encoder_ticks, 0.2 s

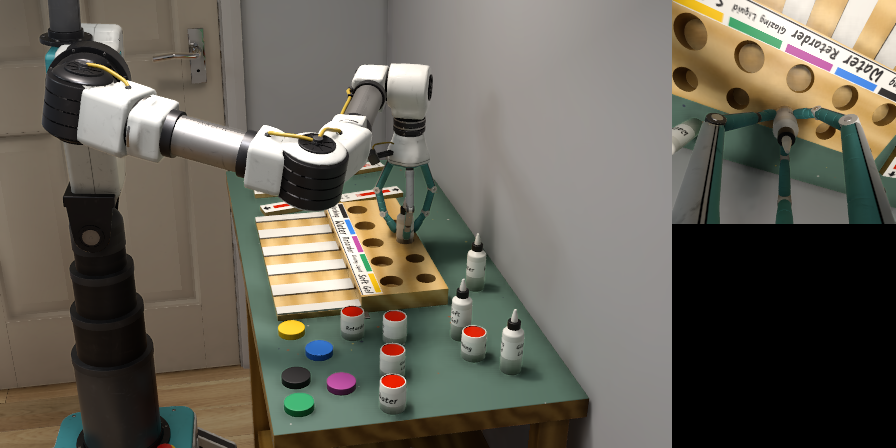R joints 80 25 -80 99 79 -96 -14, 594 -24 57, -1 2 -100, 6 100 2, 28, tips 0 -19 198, 18 11 199, -17 11 198. Torso joints 326. Base. Camera 316 -1632 842, 8 90 -43, 100 -9 -1
2958,2328,1141,3171,2951,959,1886,28,0,-19,198,18,11,199,-17,11,198,326,0,0,2048

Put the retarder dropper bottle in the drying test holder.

2954,2328,1139,3169,2946,963,1885,13,0,-7,195,-1,2,192,0,2,192,326,0,0,2048
